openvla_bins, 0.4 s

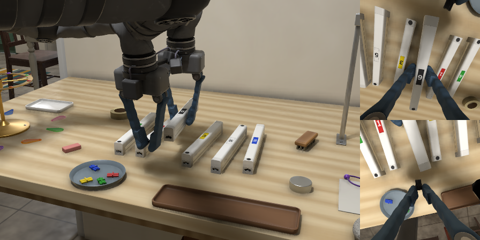R -66 47 831, 6 89 44, 89 16 -43, 10. L 7 -6 962, 3 91 42, -96 -9 27, 20. Camera 410, 0 -94 -35

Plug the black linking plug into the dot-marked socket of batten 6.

99 127 114 129 166 142 0 124 131 104 128 74 109 0
